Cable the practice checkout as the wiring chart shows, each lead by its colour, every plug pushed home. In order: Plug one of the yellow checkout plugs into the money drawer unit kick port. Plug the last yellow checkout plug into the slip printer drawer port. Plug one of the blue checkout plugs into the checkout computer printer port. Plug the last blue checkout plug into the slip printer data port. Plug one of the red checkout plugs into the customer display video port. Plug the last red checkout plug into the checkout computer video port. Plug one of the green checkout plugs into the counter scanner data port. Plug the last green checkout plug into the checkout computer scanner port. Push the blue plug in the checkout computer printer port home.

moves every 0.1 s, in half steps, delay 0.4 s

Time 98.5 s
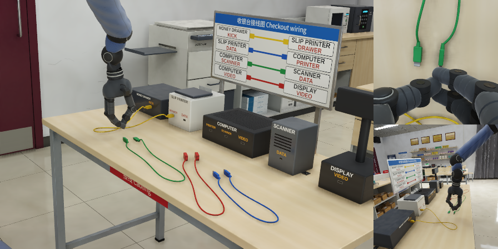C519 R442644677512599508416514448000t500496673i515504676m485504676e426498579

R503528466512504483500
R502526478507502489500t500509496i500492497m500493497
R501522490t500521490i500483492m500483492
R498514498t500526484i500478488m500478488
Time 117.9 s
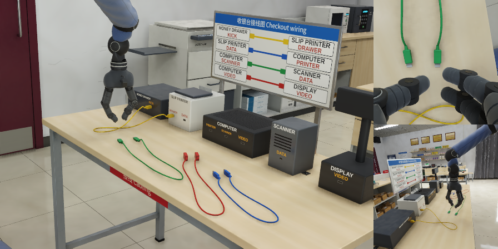C519 R440636676500600501405501467017t500480676i515519678m485519678e428497581

Rt500501500 B500496500
B499493500
B499490500
B498488501
B498485501
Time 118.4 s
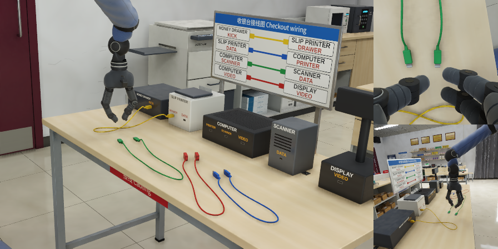C519 R440636676500600501405501467016t500480677i515518678m485518678e428497581

B498483500
B498481500
B497478500
B497476500
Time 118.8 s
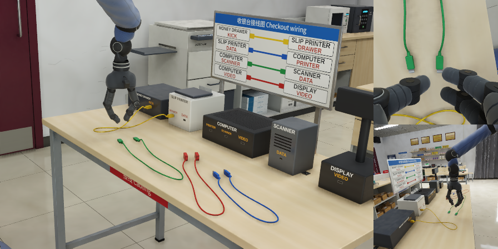C519 R443636673500600501405501467015t500481677i515518678m485518678e430497578

B496474501
B496471501
B496469500
B496468500
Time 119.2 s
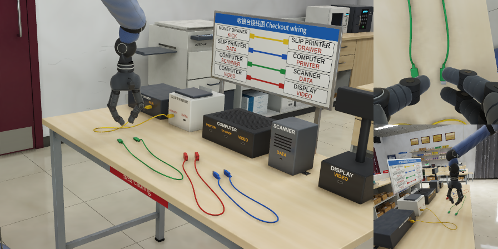C519 R448636667500600501406501467015t500481677i515518678m485518678e436497572

B495466501
B495464501
B495462500
B495461500
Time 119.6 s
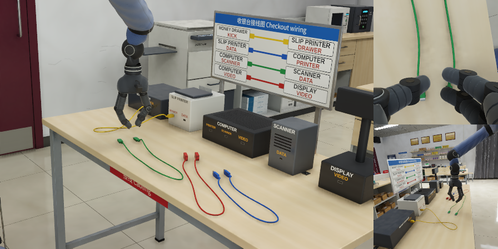C519 R455636658500600501406501467015t500481677i515518678m485518678e444497563

B495460501
B495458501
B494457500
B494456500
